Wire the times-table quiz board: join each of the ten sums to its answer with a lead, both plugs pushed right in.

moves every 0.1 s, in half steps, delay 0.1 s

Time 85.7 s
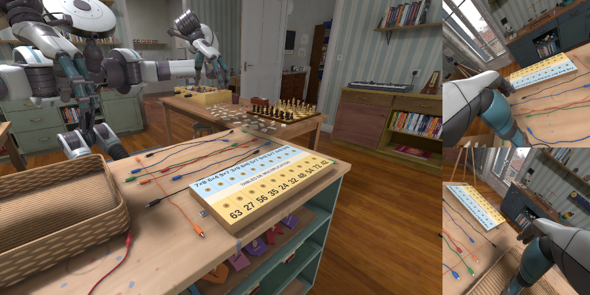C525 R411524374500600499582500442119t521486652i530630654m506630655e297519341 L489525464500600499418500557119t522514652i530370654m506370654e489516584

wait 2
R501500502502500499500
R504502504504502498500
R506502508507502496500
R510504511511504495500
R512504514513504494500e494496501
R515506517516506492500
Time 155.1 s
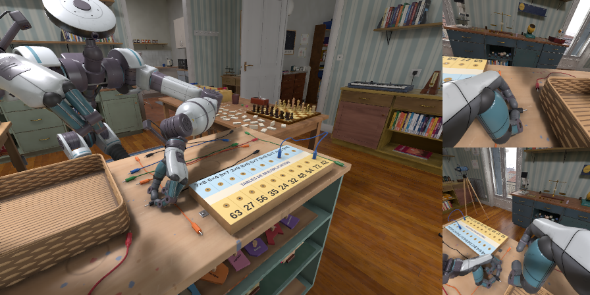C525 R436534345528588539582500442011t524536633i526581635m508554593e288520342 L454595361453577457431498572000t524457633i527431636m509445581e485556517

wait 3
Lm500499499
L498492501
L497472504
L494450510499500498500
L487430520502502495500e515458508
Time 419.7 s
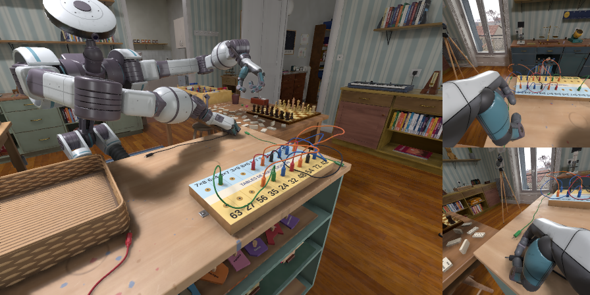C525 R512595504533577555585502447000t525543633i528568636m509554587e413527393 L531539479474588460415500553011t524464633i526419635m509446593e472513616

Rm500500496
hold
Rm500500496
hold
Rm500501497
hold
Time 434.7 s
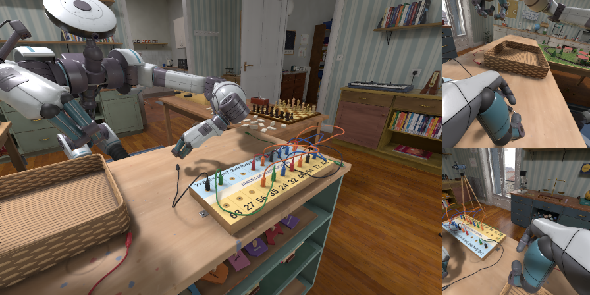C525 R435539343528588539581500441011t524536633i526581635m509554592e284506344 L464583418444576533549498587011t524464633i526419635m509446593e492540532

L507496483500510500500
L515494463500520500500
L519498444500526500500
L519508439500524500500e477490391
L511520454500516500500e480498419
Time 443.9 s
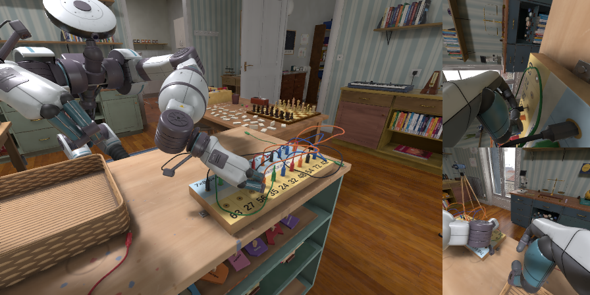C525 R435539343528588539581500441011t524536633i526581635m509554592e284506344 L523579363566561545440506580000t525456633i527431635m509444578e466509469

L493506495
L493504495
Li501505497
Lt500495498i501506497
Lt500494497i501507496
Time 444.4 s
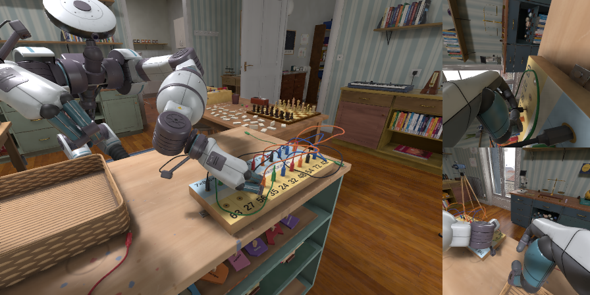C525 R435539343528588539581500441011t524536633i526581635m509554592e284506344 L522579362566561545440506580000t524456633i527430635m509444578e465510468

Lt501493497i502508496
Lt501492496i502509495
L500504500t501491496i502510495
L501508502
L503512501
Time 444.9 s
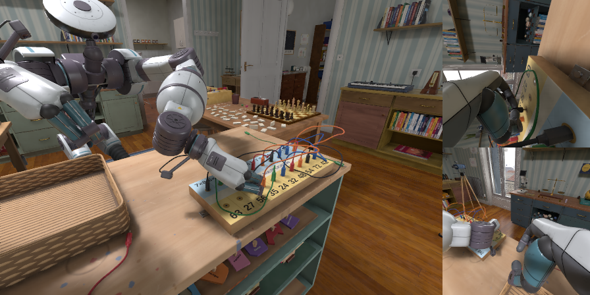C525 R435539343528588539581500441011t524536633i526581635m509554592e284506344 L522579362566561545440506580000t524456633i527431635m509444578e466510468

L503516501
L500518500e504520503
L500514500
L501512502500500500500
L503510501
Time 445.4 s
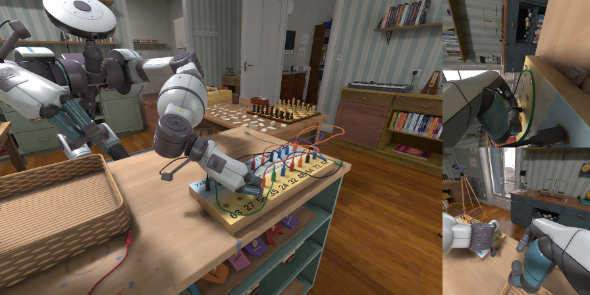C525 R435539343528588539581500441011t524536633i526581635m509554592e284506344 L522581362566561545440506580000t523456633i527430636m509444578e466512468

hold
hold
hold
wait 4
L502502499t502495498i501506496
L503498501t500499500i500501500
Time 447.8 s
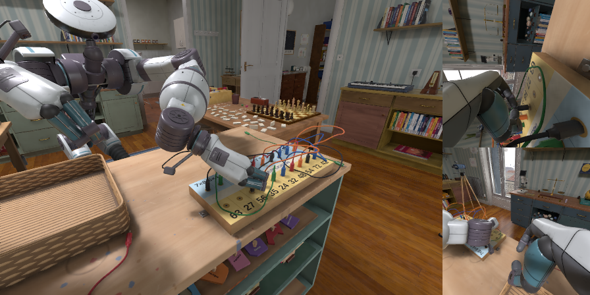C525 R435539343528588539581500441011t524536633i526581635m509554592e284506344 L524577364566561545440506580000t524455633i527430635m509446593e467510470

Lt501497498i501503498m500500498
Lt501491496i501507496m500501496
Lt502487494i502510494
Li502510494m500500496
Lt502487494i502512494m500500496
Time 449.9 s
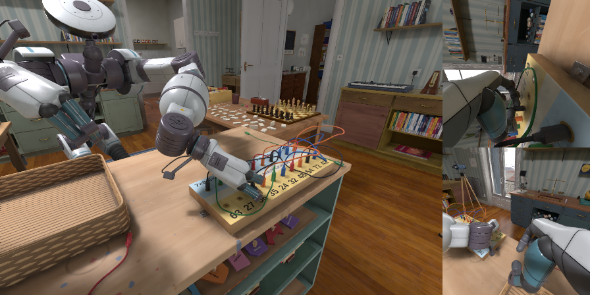C525 R435538343528588539581500441011t524536633i526581635m509554592e284506344 L523581363566562544440508580000t516450630i535430637m509444578e467513470

L510524511
L510524511
L507524510
Le500504500
hold
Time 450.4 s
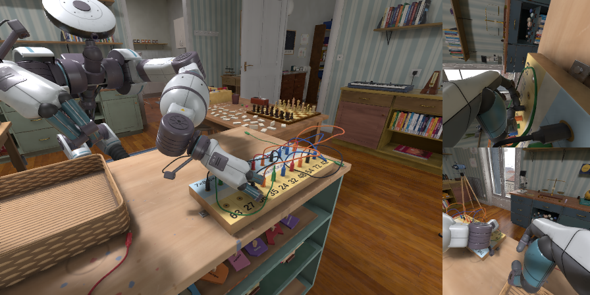C525 R435538343528588539581500441011t524536633i526581635m509554592e284506344 L523581363566562543440508580000t516451630i535430636m509444578e468513470

hold
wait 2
L511524513
L510526515
L511526517
hold
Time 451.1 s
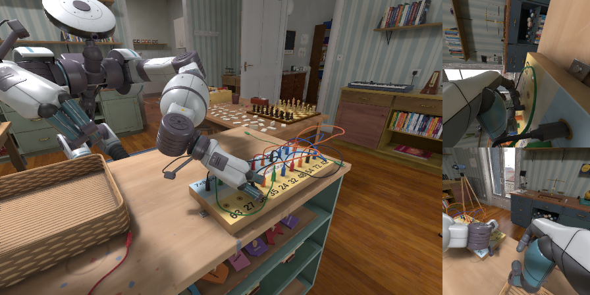C525 R435538343528588539581500441011t524536633i526581635m509554592e284506344 L523581364566562543440508580000t517450629i535428637m509444578e468512471

hold
hold
R510516488502490499500 L506518508t508490497
R515532477504478498500 L504512504t507495499i495512493m500501503
R520552463508468498500 L503506501t507506502i493502496m500502509
R523562457510460497500 L500502500t505513504i493493498m500501509
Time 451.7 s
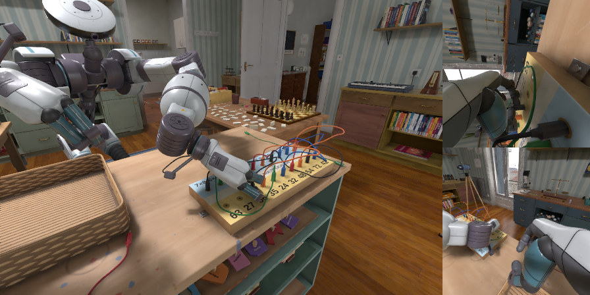C525 R436542340524587542586500449011t524536633i526581635m509554592e288508343 L523581364565562544440507580000t517450629i532428636m509445580e468513470

R526574449512452496500 L503500501t506513504i496490499m500502510
R531582445512444496500 L500496500t504512504i497490501m499500507
R531590445513442498500e625542487 L492482493t503505501i498495501
R529592450511442499500 L482468487t501501500i499500500m499499503
R525586456512446501500 L482448487e490466494
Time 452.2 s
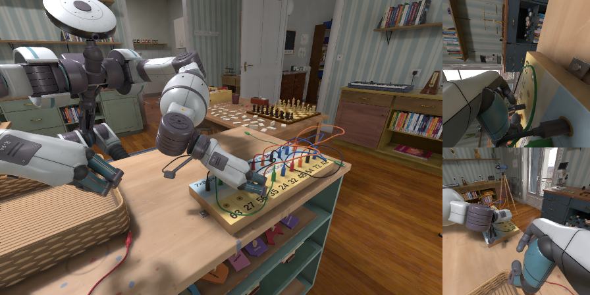C525 R442561328503582558600502492011t524536633i526581635m509554592e314518340 L522579363566561545440506580013t524466634i526418636m508446592e467511470

R522584463510450502500 L488434493m500500501e493456499
R519580475508456503500 L494410505497498504500i500501500e504446513
R515578486505464502500 L496390520492498511500e520434539
R511568495502476504500 L502386555485496523500e546428580
R504554504 L504402594475492535500e571438630
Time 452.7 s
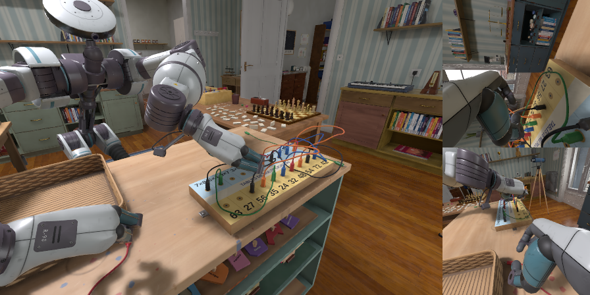C525 R446582321481576562596501529011t524536633i526581635m509554592e346530345 L520559364563565543439506579011t524465633i526419635m508446593e470496477

R499536507 L506430629468490543500e587462667
R498514505498500501500 L506448642466490544500e583482682
L504466648467490545500e573504692
R502498499 L506474647465488546500e558516694
L507482648464488545500e544530697
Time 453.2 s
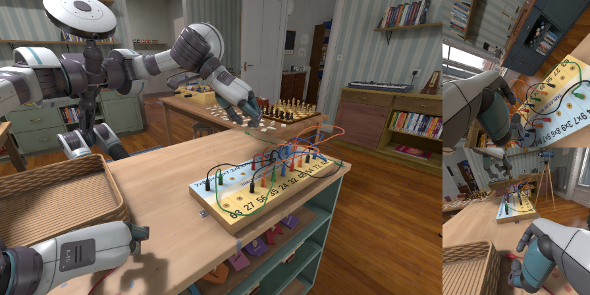C525 R446588322478577560595502532011t524536633i526581635m509554592e348532345 L519544395533591524432505573011t524465633i526419635m508446593e489492521

L506486651463488543500e528536700
L504488652463488543500e513546701
L504486652460488542500e495550701
L504492652460488542500e479556696
L503490650460488540500e460554698
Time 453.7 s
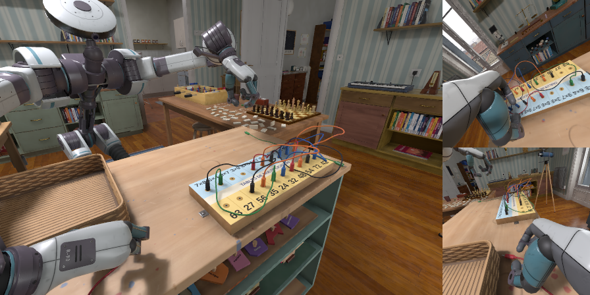C525 R446588322478577560595503531011t524536633i526581635m509554592e348532345 L519541426502600497425503566011t524465633i526419635m508446593e493501561

L502492640462490537500e450550674
L501492620467490532500e446542647
L502496595473492527500e450530614
L502494571478494520500
L502500544486496512500
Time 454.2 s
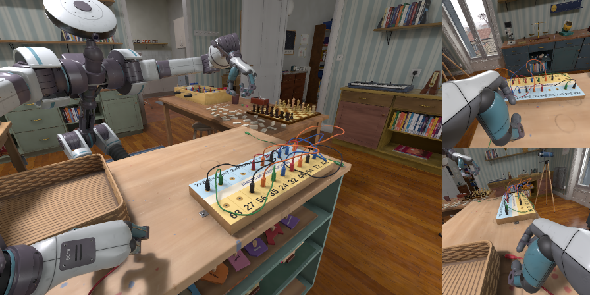C525 R446587322478577560595503531011t524536633i526581635m509554592e348532345 L519538459476591465419501558011t524465633i526419635m508446593e480512604

L501500520
L502502504499500503500
hold
hold
R507512519
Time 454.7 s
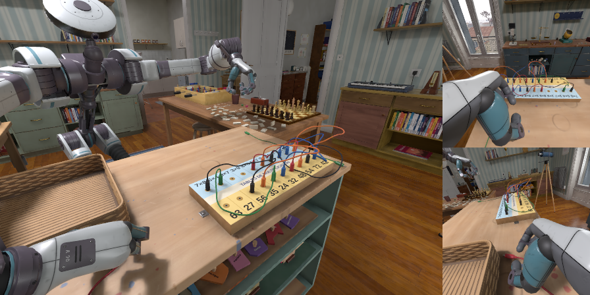C525 R446588322478577560595503531011t524536633i526581635m509554592e348532345 L519538462473588461418500557011t524465633i526419635m508446593e478513607

R513522536
R511532539502500499500
R505530529 L500500500
R498528519
R497520513
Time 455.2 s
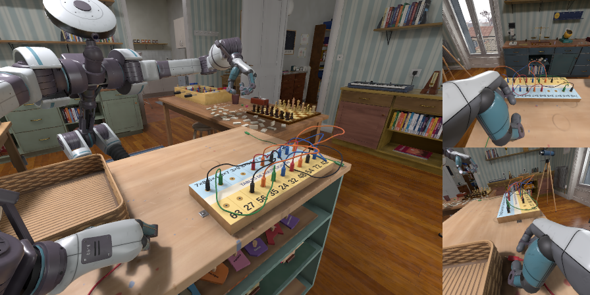C525 R448593328478576561595502531011t524536633i526581635m509554592e345535345 L519538462473588461418500557011t524465633i526419635m508446593e478513607

R496512506
hold
hold
hold
Rt500502500i501497500
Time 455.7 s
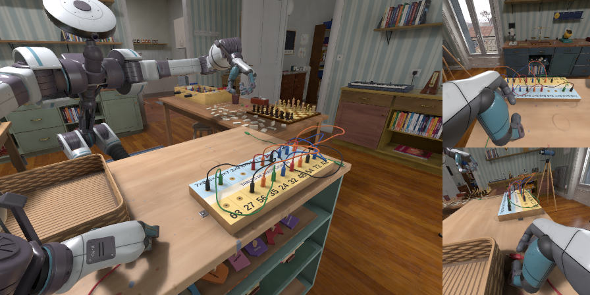C525 R447595330478576561595502531011t524536633i526581635m509554592e343536345 L519538462473588461418500557011t524465633i526419635m508446593e478513607

Rt500504500i501495500
hold
R500502500i500495500
Rt499502500i500495500
Rt499502500i500495500
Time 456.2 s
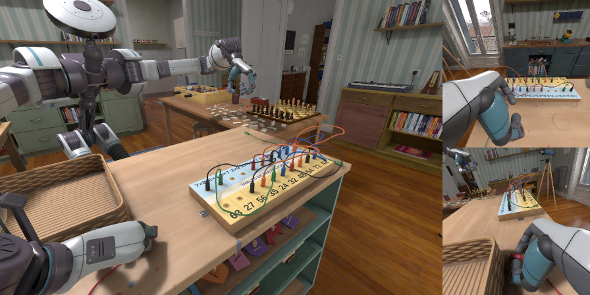C525 R447595330478576561595502531005t525539633i527575635m509554592e343536345 L519538462473588461418500557011t524465633i526419635m508446593e478513607

Rt499503500i500495500
Rt499504500i500495500
Rt499504500i500495500
Rt500502499i501498499
Rt500506497i501494496m500500497
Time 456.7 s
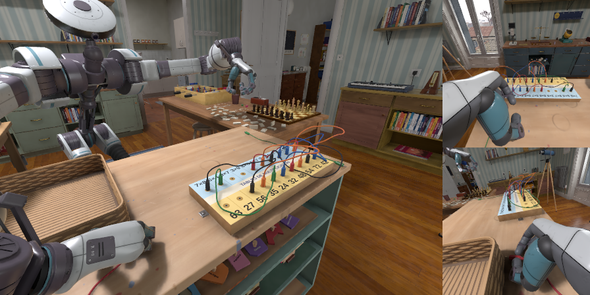C525 R447595330478576561595502531000t525542634i527569636m509554592e343536345 L519538463473588461418500557011t524465633i526419635m508446593e478513607

Rt501510495i502490494m500499496
Rt501511496
Rm500500496
Rm500500496
Rm500500496
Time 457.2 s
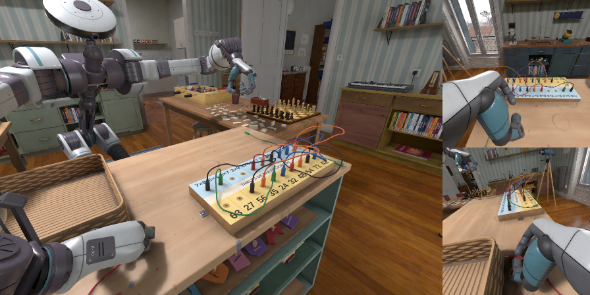C525 R447595330478576561595502531000t525543633i527569635m509554587e343536345 L519538463473588461418500557011t524465633i526419635m508446593e478513607

Rm500500496
hold
Rm500500496
hold
Rm500501497
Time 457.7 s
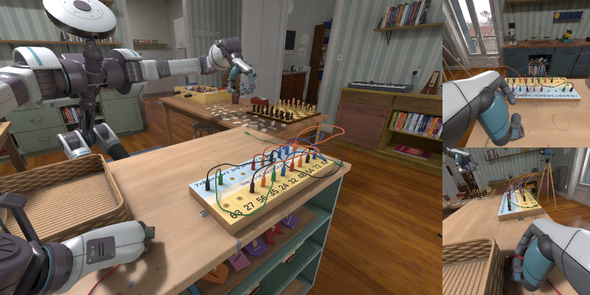C525 R447595330478576561595502531000t525543633i527569635m509554582e343536345 L519538462473588461418500557011t524465633i526419635m508446593e478513607

hold
hold
Rm500501499
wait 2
R499482498e496484497
R496462497
R491434491496502497500
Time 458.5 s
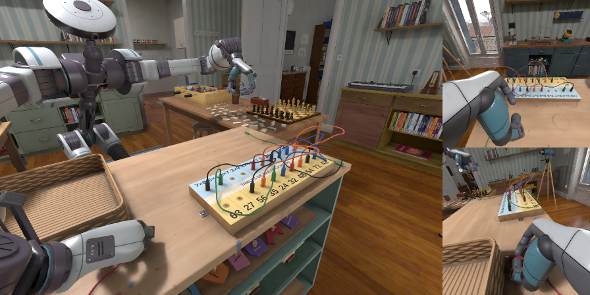C525 R447592329478576561595502531000t525543633i527569636m509556579e342533344 L519538462473588461418500557011t524465633i526419635m508446593e478513607

R481422485492504497500t500507497i501493497
R469408469486506494500t500504498i501495498e440446483
R459404458480508492500
R448408445476510492500i501495497
R444416441476510492500
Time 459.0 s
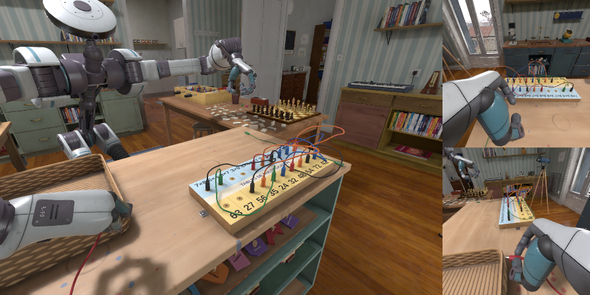C525 R439571321485585551597501526000t524543633i527569636m509556579e327522340 L519538462473588461418500557011t524465633i526419635m508446593e478513607

R440426434476510492500e424456495
R439430430476510492500t501506497i501494497
R440428429475510495500t501505498i501495498
R449424434475510495500
R475414445473510495500t500506497i501494497e470460503
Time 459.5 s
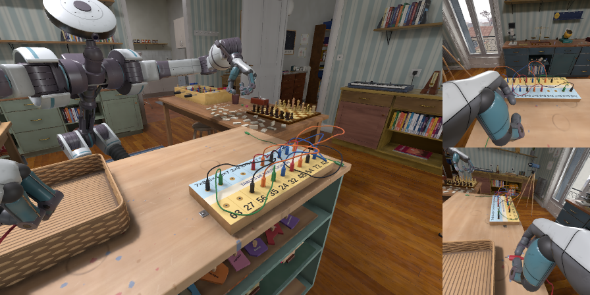C525 R425553303495594532599500517000t524543633i527569636m509556579e311513340 L519538462473588461418500557011t524465633i526419635m508446593e478513607

R506406462473510495500t501505498i501495497e491454504 Le500494500
R546406489473510495500e513452505
R572422514474510497500t501506497i501494496e525462505 L501504502
R592432533473510495500t501507497i502493496e536456505
R597446543471512496500t501508496i502492496
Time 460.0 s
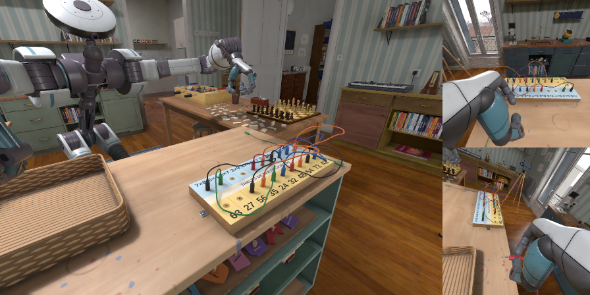C525 R436532300500599511600499508000t525543633i527569636m509556579e314502341 L519538462473588461418500557011t524465633i526419635m508446593e478512607

R598456554471512496500t501509496i502491495
R597466561472512498500t501510496i501490495
R595478571474510497500e545466509
R595490578474510497500e544462512
R589500585472512498500t501510495
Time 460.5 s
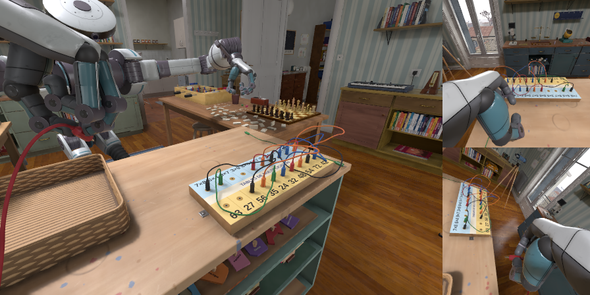C525 R460525314502599488600498499000t525543634i527568636m509556579e325493343 L519538462473588461418500557011t524465633i526419635m508446593e478513607

R584510588472512498500
R579520592470512499500e555474515
R576528594470510499500t501509496i502492495e561470519
R570532597471510501500i502491495e567470523
R564540598473512500500i502492495e576472527
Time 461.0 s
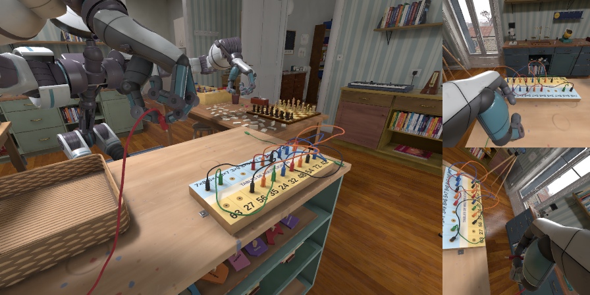C525 R479529336500593464599496489000t525543634i528568636m509556579e340485347 L519538462473588461418500557011t524465633i526419635m508446593e478512607

R560544598473512500500i501491495
R556548599472512503500t501510495i501490494
R555550598472512503500e598490541
R553552599473512504500e608488551
R552554597473512504500e612490560
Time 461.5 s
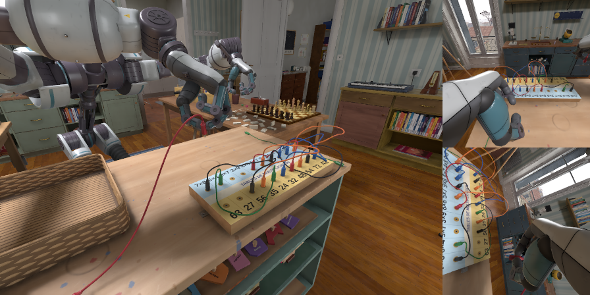C525 R493540359493583444598494480000t525543633i527568636m509556579e363482356 L519538462473588461418500557011t524465633i526419635m508446593e478512607

R552556599473512504500e619500568
R552560597473512504500e620508576
R551564593474512506500e622518585
R546570584476510505500e612530583
R540580576480508505500e599538578
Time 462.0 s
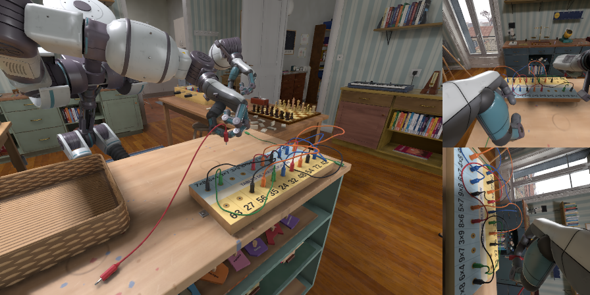C525 R504553379484570430596493472000t525543633i527568636m509556579e387483371 L519538462473588461418500557011t524465633i526419635m508446593e478512607

R530590552486506503500t501509496i502492495e573548558
R519594529494502501500t501508497i501493496e550556533
R508588512t501507497e526554512
R506566504t501505498i501495497e513538505
R510538497e512526505
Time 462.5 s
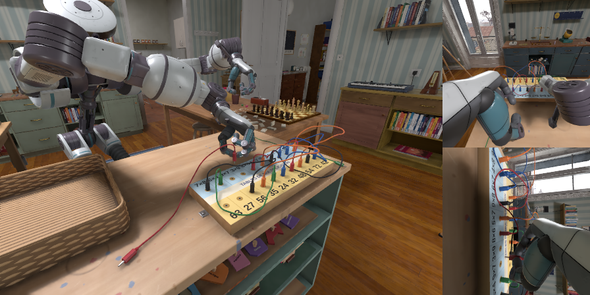C525 R510575389481564425595493469000t525543634i527568636m509556579e403495383 L519538462473588461418500557011t524465633i526419635m508446593e478513607

R516512488e507510505
R519502484
R522498482t500505498
R521502483
R521500483
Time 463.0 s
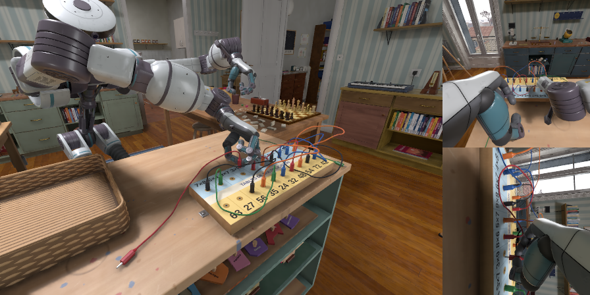C525 R515578385481564425595493469000t525543634i527569636m509556579e406499385 L519538462473588461418500557011t524465633i526419635m508446593e478512608

R513500489
hold
hold
hold
hold
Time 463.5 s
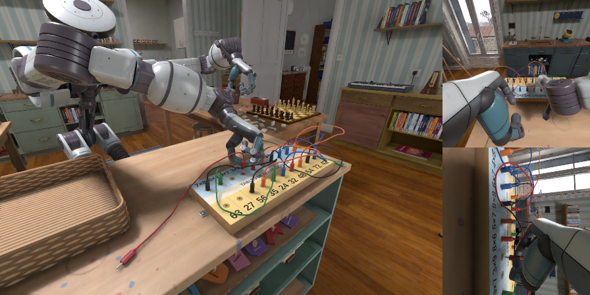C525 R516578384481564425595493469000t525543634i527569636m509556579e406500385 L519538462473588461418500557011t524465633i526419635m508446593e478512608

R500502500
R500506500499500498500
R500510500
R500512500
R501510502
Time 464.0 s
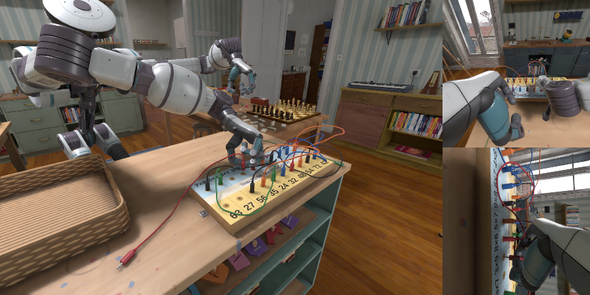C525 R516579384482564425595492469000t525543634i527569636m509556579e406501385 L519538462473588461418500557011t524465633i526419635m508446593e478512608

R500508504
R498506505
Rt500506497i501494497
Rt500507497i501493497
Rt501508497i502492496
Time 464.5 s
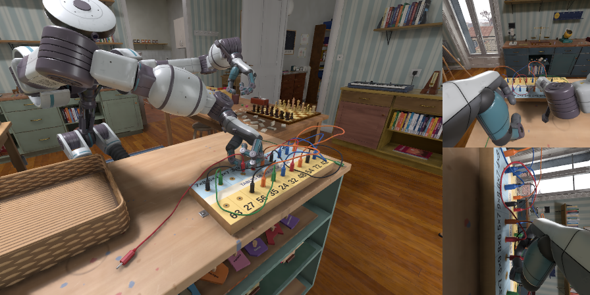C525 R516580385482564425595491469000t524543633i527569636m509556579e406501385 L519538463473588461418500557011t524465633i526419635m508446593e478512608

R500500500t501509496i502491495
Ri502490495
Rt501509496
R500502500
hold
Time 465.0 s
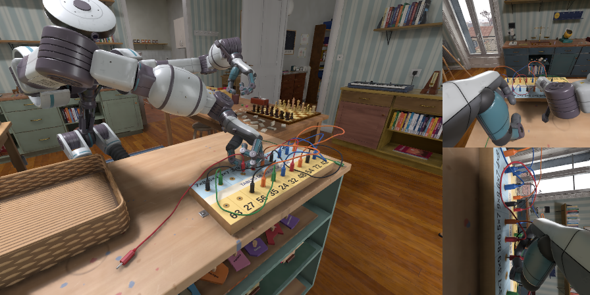C525 R516580385482564425595492469000t525543633i527569636m509556579e406501385 L519538462473588461418500557011t524465633i526419635m508446593e478512608

hold
R499508498t501511495i502489494
R501512497
R499518498
R499520498
hold
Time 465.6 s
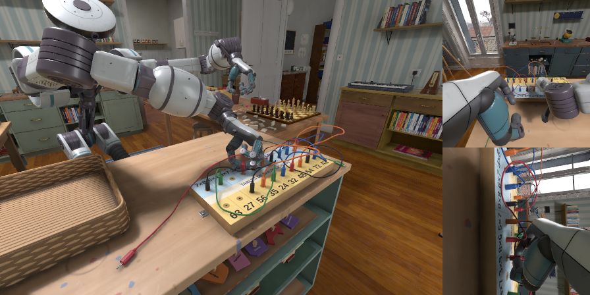C525 R516581385482564425595491470000t524543633i527569636m509556579e407502385 L518538463473588461418500557011t524465633i526419635m508446593e478512608

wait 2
R499512498
R499508498t502509496i502490495m500500501
R499498498t501504498i501497497m500499506
R497492499t501499500i500504499m500499511
R496488497t500497500i499507499m500501509
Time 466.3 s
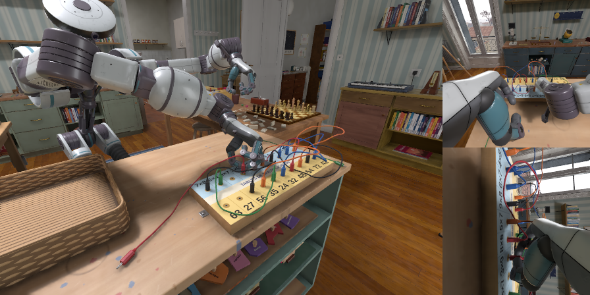C525 R516581385482564425595492470000t524543633i527569636m509555582e406502385 L519538462473588461418500557011t524465633i526419635m508446593e478512607

R496484496i499507500m500501508
R496484496t500497500i499505500m500500505
R496490497t500499500i500502500
R497496499
Ri500499500
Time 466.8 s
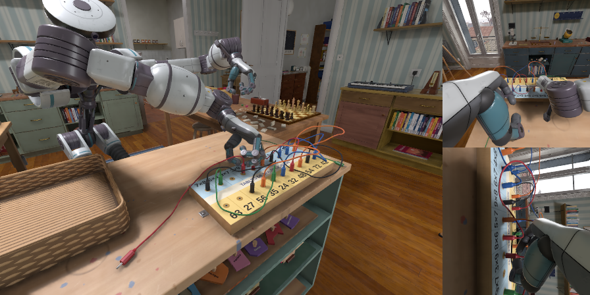C525 R515578384482564425595492470006t524540633i526577635m509555593e405501384 L519538462473588461418500557011t524465633i526419635m508446593e478512608

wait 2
Rt500504500i500497500
Rt500505500i500495500
Ri501495500
Rt500504500i501495500
Rt500503500i501495500
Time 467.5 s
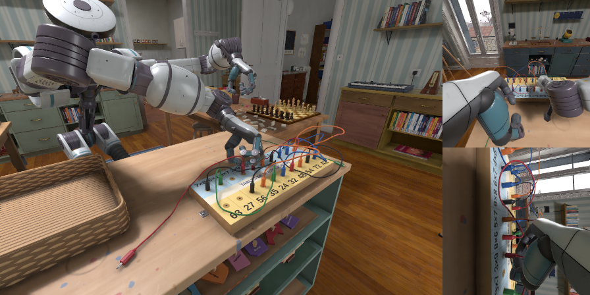C525 R515578384482564425595492470000t524545633i527572635m509555593e405501384 L519538462473588461418500557011t524465633i526419635m508446593e478512608

Rt500503500i500501500
Rt501503497i501496497m500500498
Rt502509494i502491494m500499496
Rt502512492i502486492
Ri502487493m500500496
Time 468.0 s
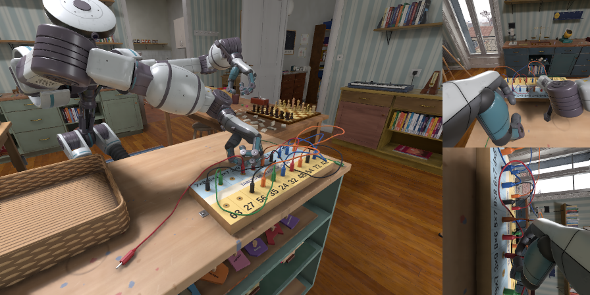C525 R515578384482564425595492470000t524545633i528570635m509554590e405501384 L519538462473588461418500557011t524465633i526419635m508446593e478512607

R502502499t502514493m500500496
Ri503487493m500500496
R502504499m500500496
R500508500m500500496
R499514498
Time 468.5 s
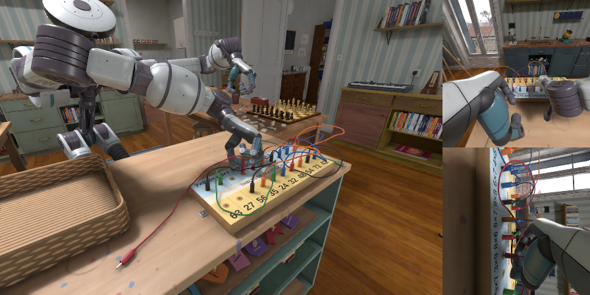C525 R515578384482564425595492470000t524545633i530570635m509554584e405501384 L519538463473588461418500557011t524465633i526419635m508446593e478512608

R499520498m500500496
R499526498e504508503
R499532498e504510503
R498532496m500501498e503512501
Re503510501
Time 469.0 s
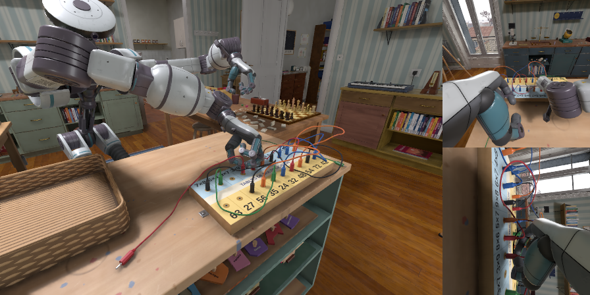C525 R516580384482564425595491470000t522546633i530570635m509554580e406502384 L518538463473588461418500557011t524465633i526419635m508446593e478512608

hold
hold
hold
hold
hold
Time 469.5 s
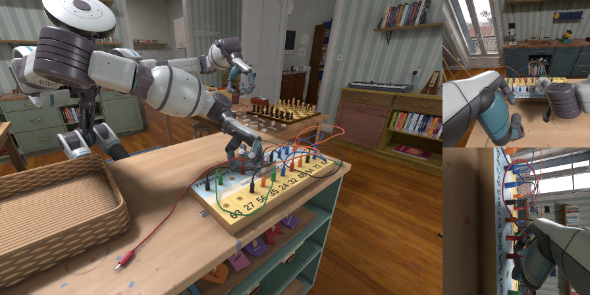C525 R516581384482564425595491469000t521546633i530571635m509555579e406502384 L518538463473588461418500557011t524465633i526419635m508446593e478512608

R497512499i500486493m500501500
R498506501t504508496i499490495m500500503
R498500501t503498499i498500498m500498508
R497496504t502491500i498509500m500500510
R497494504t503489501i499511500m500500508
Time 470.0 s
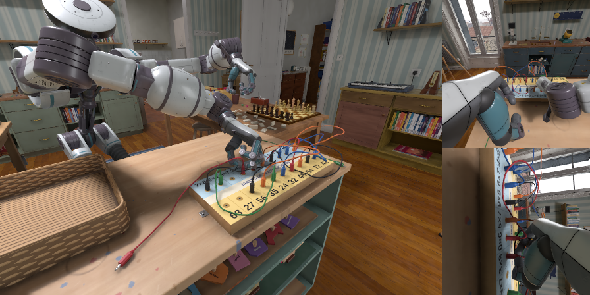C525 R515581384482564425595492470000t522545632i527571634m509554584e406501384 L519538462473588461418500557011t524465633i526419635m508446593e478512607

R499492503i498511501m499500507
R503482510t501496501i499504501
R504466518
R506440521t500501500e501464511
R501416515i500499500e493452504 L499500498
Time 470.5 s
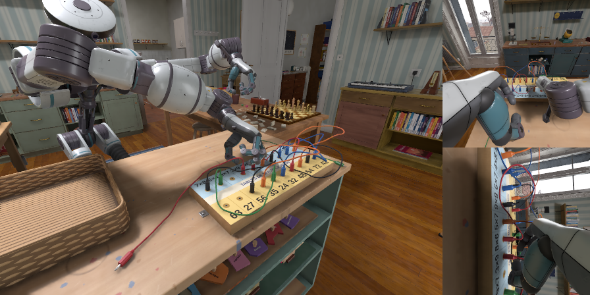C525 R516576387482564425595492470012t524535634i526582636m508554592e406498385 L519538462473588461418500557011t524465633i526419635m508446593e478512608

R487394500508502498500e473438486 L490502485
R468386480518504496500e446440458 L480506465498498501500
R437396449530508492500e411448424 L472506443
R405424426539510489500e380468397 L464510427498496501500
R389450410545512487500e356488384 L453510405498496501500
